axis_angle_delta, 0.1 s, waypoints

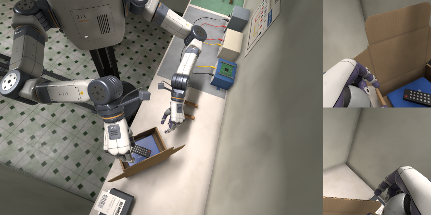R 725 -31 1172, 26 18 -95, 92 -35 18, 21, tips 14 22 125, 15 71 126, 6 44 74, -10 40 66, -21 39 60. L 639 148 995, 15 -49 -86, -98 7 -21, 21, tips 15 -22 124, 15 -72 126, 7 -43 74, -10 -40 66, -21 -39 60. Base. Camera 831 -33 1720, -36 26 -90, 39 91 10

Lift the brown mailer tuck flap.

right position: 0.7 0.6 0.2; rotation: -0.59 -0.42 0.69 6.2; gripper: 2.1; thumb: 0.0 0.0 0.0; index: 0.0 0.0 0.0; middle: 0.0 0.0 0.0; ring: 0.0 0.0 0.0; little: 0.1 0.0 0.1
left position: 1.2 1.5 0.3; rotation: -0.75 0.18 0.63 6.2; gripper: 2.1; thumb: 0.0 0.1 0.0; index: 0.0 0.0 -0.1; middle: 0.0 0.0 0.0; ring: 0.0 0.0 -0.1; little: 0.0 0.0 -0.1
base: 0.0 0.0 0.0
